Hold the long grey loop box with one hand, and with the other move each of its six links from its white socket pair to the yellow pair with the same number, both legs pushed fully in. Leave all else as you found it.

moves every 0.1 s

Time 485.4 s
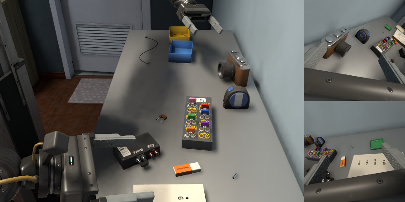C533 R490587339592525529527510404110e376532306 L544589495543538418417480448110e464520563

R500500500500500500460 L500500500500500500490
R503501507500501502460 L498501491500502499500
R508502518499503505460 L495502477501506498500
R514503531498506508460 L492504463501511497500
R518504540497508510460 L490506452502514497500
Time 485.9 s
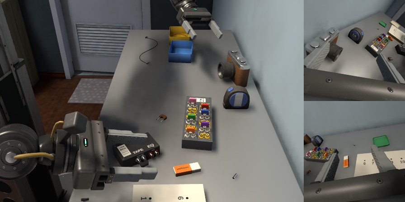C533 R495588348591534523520510403061e378536310 L541590483534537414411483458100e467522560

R520505545497508512460 L489507446502515497500
R520506546497508513462 L489507445502516496500
R520506545497509513500 L488508446502516496500
R521507545497509512500 L488509446502516496500
R521510544497509512500 L488511447502515496500
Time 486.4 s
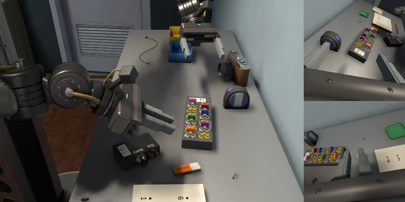C533 R505591370585553508504508400016e388552335 L535594457513538409402491482100e481528545

R522512544497509513500e541519553 L488512447502515496500
R522514542497508513500e554511539 L488516449502516496500
R524519539497508513500e562505532 L489520449502516496500
R522521529498508511500e555500525 L491521457502513497500
R517520516498506508500e541496516 L493520470502510497500e520499459
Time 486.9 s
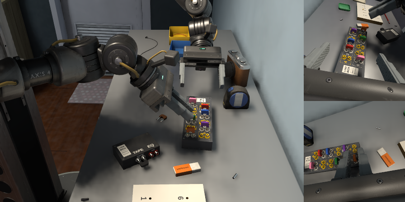C533 R518601392570571492487501401016e415557356 L529605428489541409401499511100e494532520

R509514506499503505500e523496507 L496514485502506498500
Re509499502 L498506495
R499501501
R499500500500500500500
L500499501500500500500
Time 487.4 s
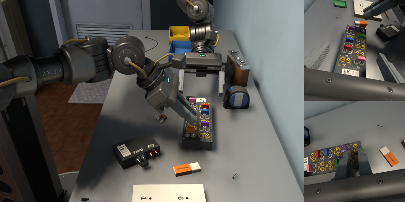C533 R519604393567573490485500401016e421556358 L528607426486542410401500515100e498531513

hold
R501504500e503500497 L499507497
R501510501e507499494 L496517491500500500492e501505483
R501514500e509498492 L494524486e500507472
R501515499e508497492 L497527485500500500492e497509463
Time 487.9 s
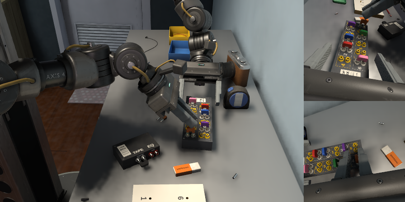C533 R520608393568573490485500401016e424556356 L527615422486542410401500515086e498533506

R500516499e505498496 L498524487
R499515500e502499500 L499516491
R499510501 L499509496
hold
hold
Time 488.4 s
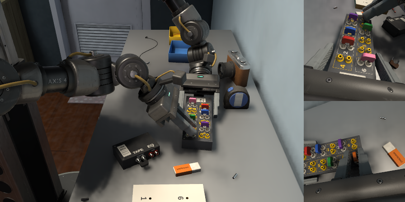C533 R520614393568573490485500401016e425555355 L526621419486542410401500515086e495536492

L500500501500500500460
L500500500500500500460
L500500500500500500460
L500500500500500500460
L500500500500500500460
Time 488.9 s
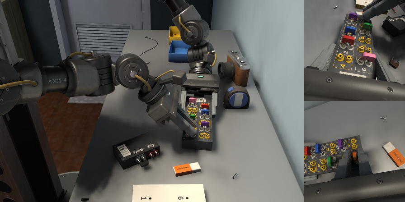C533 R520614393567573490485500401016e425555355 L526621419486542410401500515075e495536492

L500500500500500500490
L500500500500500500490
L500501500501500499490
L500504500
L500506500502500500500
L500509500503500499500e499502497
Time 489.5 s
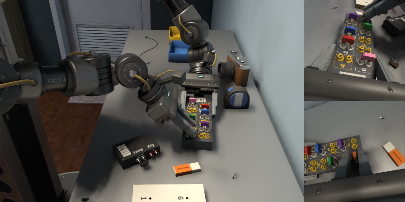C533 R520613393568573490485500401016e425555355 L526621419486542410401500516075e495536491

hold
hold
hold
hold
hold
R502501499
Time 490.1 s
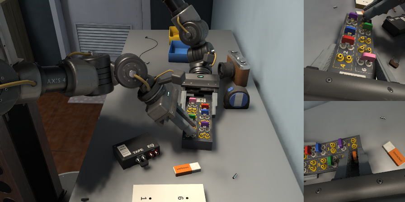C533 R519613393568573490485500401016e425555355 L526621419486543411401500516075e496536492

R504501499
L500509500
hold
hold
R502501499500500500484
hold
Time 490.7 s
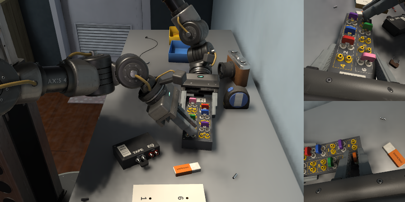C533 R520613393568573490485500401012e425555355 L526621419486543411401500516075e496536492

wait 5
L500509500
hold
hold
R501498499
R501495499e504498494
R502491499e507496491
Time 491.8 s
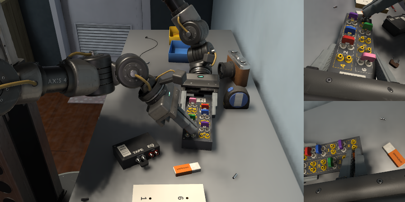C533 R520613393568573490485500401005e426555354 L526621419486543411401500516075e496536493

R502488499e507496491
R502491499500500500500e505498494
hold
hold
hold
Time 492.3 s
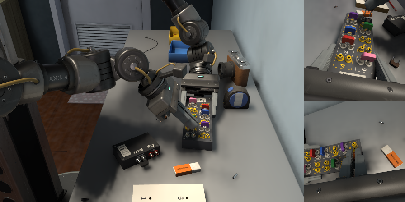C533 R520609393568573490485500401005e428554352 L526622419486543411401500516075e496536492

hold
hold
R502502500
hold
hold
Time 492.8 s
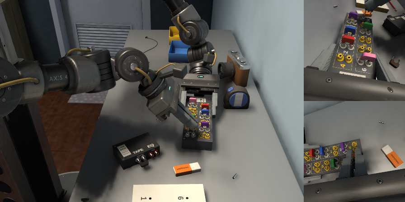C533 R520609393568573490485500401005e428554352 L526622419486544411401500516075e496536492

hold
hold
Re508497493
Re515493485
Re518491483
Re518491484
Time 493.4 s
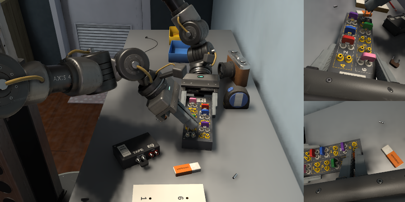C533 R520609393568573489485500401005e433552347 L526622419486543411401500516075e496536492

R503493502e518491487
R505484506e516492493
R511483519
R517488534
R521494543
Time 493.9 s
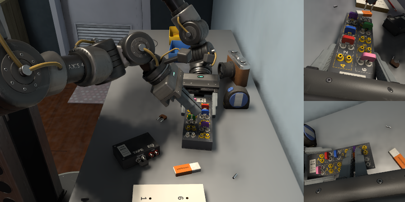C533 R524603401568573490485500401005e442548349 L526622419486543411401500516075e496536492

R521499546
R521505545
R520510542
R514516530
R507520515
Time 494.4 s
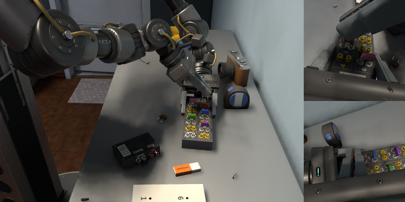C533 R534606423568573489484500401005e450546373 L526622419486544411401500516075e496536492

R503517504
hold
hold
hold
hold
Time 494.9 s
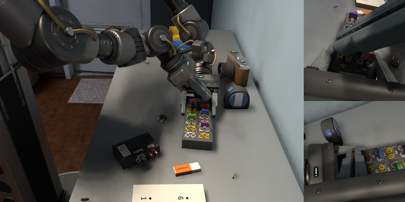C533 R534610425568573490485500401005e450546376 L526622419486544411401500516075e496536492

hold
Re505498497
Re508496494
R503504499
R503506500
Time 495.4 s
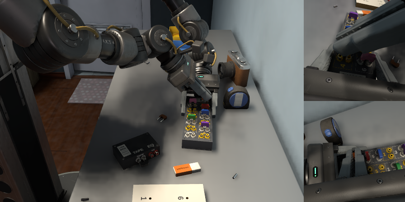C533 R534610424568573489485500401005e452544375 L526622419486544411401500516075e496536492

R502508500
R502510499500500501500
R502512499
R502512499
R503513499
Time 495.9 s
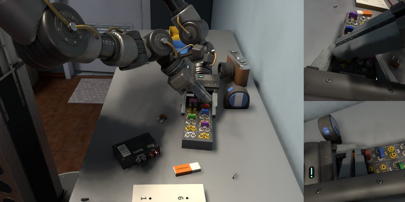C533 R534613425568573490485500401005e452544377 L526622419486544411401500516075e496536491

R503511499500500502500e503499501
R503506499500500501500e505498496
R502501499e504499494
R502500499e502499496
R501500499500500500500
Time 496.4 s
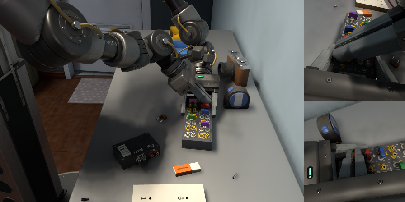C533 R534613425567573489484500401005e453544375 L526622419486544411401500516075e496536492

hold
hold
R502500499500500500511
hold
hold
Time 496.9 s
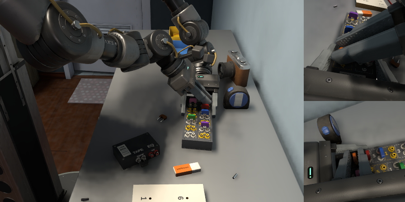C533 R534613424568573489484500401016e453544375 L526622419486544411401500516075e496536492

hold
R501498500
R501489500500500501500
R501482499 L500509500502499500500
R501482496
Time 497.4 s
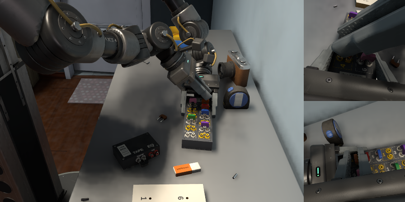C533 R534607424568573489484500401016e454543372 L526622419486544411401500516075e496536492

R500486488
R498490476
R497495466
R497499462
R497503462
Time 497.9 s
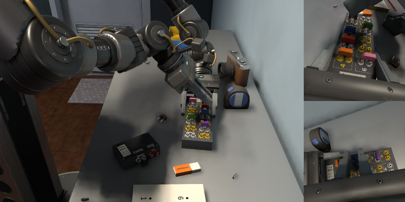C533 R531603409568573489484500401016e453544357 L526622419486544411401500516075e496536492

R496508463
R497512470
R499516482
R501519492e492505503
R501521498
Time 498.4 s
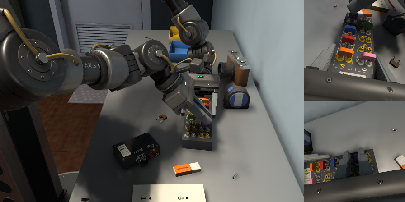C533 R530610398567573489484500401016e448545348 L526622419486544411401500516075e496536492

R501518500
R501510500
hold
hold
R502501499500500500484
hold
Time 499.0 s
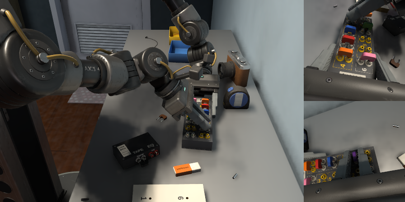C533 R530614398568573489484500401015e447546350 L526622419486544411401500516075e496536492

hold
hold
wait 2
R502499499
R501496499500500500500
R502491499
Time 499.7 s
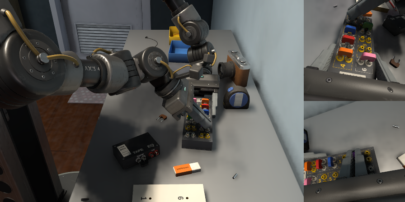C533 R530613398568573489484500401005e447546349 L526622419486544411401500516075e496536492

R502488499
R502491499500500500500
hold
hold
hold
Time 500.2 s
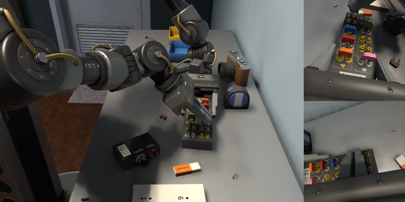C533 R530610398568573489484500401005e447545348 L526622419486544411401500516075e496536492

hold
hold
R501493504
R499486510
R496487522
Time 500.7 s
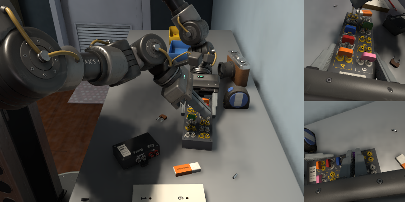C533 R529606401568573489484500401005e448545347 L526622419486544411401500516075e496536492

R493494534
R491501541
R492507539
R495513526
R498517512500500501500
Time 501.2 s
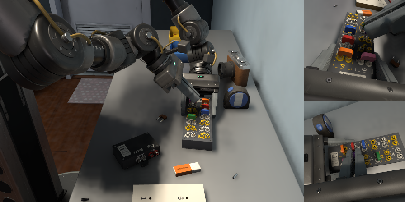C533 R524608419568573489484500401005e452545362 L526622419486544411401500516075e496535492

R500513503
hold
hold
hold
R502504499
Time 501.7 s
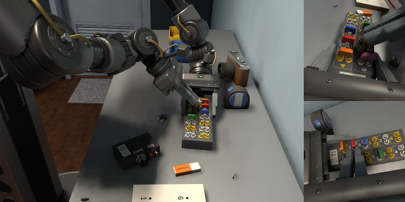C533 R524610419567573489484500401005e451545364 L526622419486544411401500516075e496536492

R502507499
R502509500
R502510499
R502512499
R503512499500500501500
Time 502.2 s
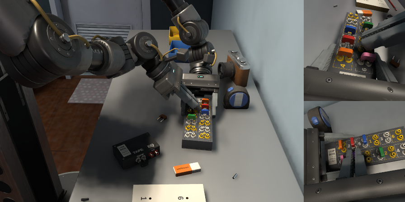C533 R524613419568573489484500401005e450546365 L526622419486544411401500516075e496536491

R503512499
hold
R502504499
R502500499 L499508500
R502500499500500500500
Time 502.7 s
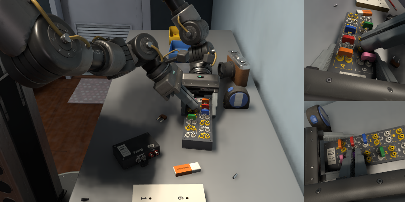C533 R524614419567573489484500401005e450546365 L526622419486544411401500516075e496536492

hold
hold
R501500500500500500511
hold
hold
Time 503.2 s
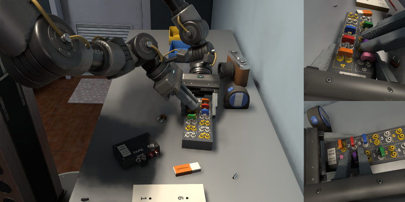C533 R524613420568573489484500401016e450546365 L526622419486544411401500516075e496535492

R501501499
R502499499
R502491500e500500496
R501483499
R501477496500500501500
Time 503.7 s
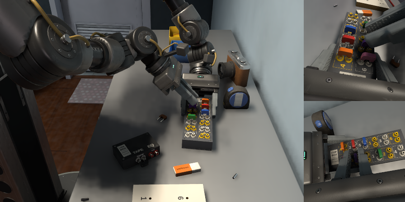C533 R524608419568573489484500401016e451546364 L526622419486544411401500516075e496536493

R501477490 L499507500
R499488475
R496502462
R497515469
R499524486
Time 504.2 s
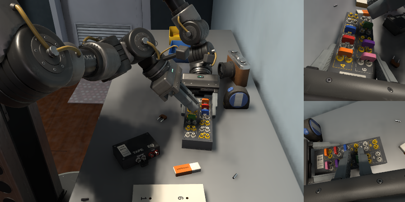C533 R522605407567573489484500401016e450545350 L526622419486544411401500516075e496536493

R501525497
R501521501
R501512500
R500505499
hold
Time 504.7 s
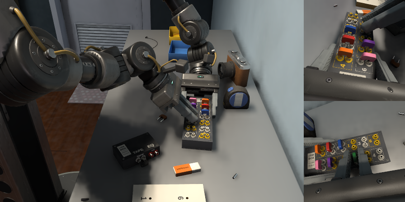C533 R522614406567573489484500401016e447547353 L526622419486544411401500516075e496535493

hold
hold
hold
hold
R500500500
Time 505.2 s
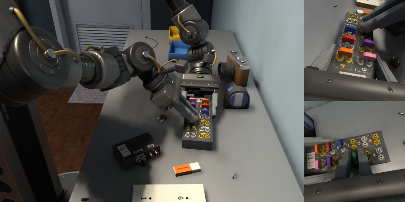C533 R522614406567573489484500401016e447547353 L526622419486544411401500516075e496535493

hold
hold
hold
R502501500500500500484
hold
hold
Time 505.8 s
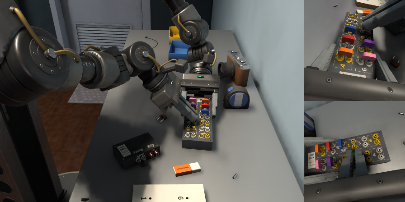C533 R522614406567573489484500401006e447547353 L526622419486544411401500516075e496536493

R501501500
hold
hold
R501499500
R501495500500500499500
R501489500500500500500e500499496
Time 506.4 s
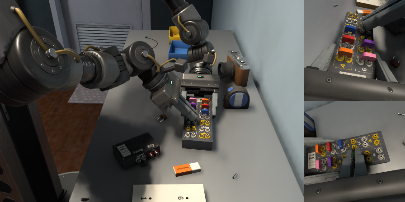C533 R522613406568573489484500401005e448546353 L526622419486544411401500516075e496535493

R503484500
R511486499 L499507501501500500500
R519495497
R522503497
R518507497
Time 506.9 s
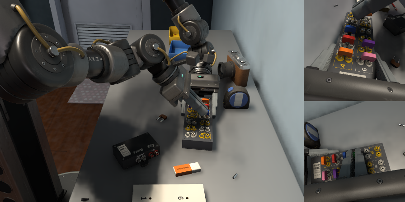C533 R528609406567573489484500401005e449545353 L526622419486544411401500515075e496535493

R511506498
hold
hold
hold
R501504500
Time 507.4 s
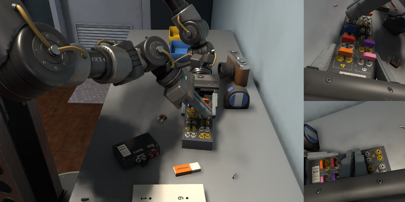C533 R531610405568573489484500401005e450545354 L526622419486544411401500515075e496535493

R502507499
R502509499
R501510500500499501500
R502512500
R502512500
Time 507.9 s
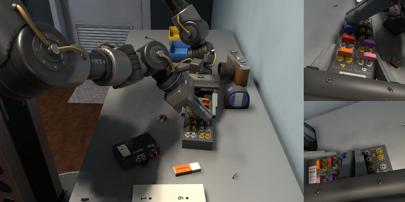C533 R531613405568573489485500401005e449546355 L526622419486544411401500515075e496536492

R502512499
hold
R502504500
R501500500500500500500
hold
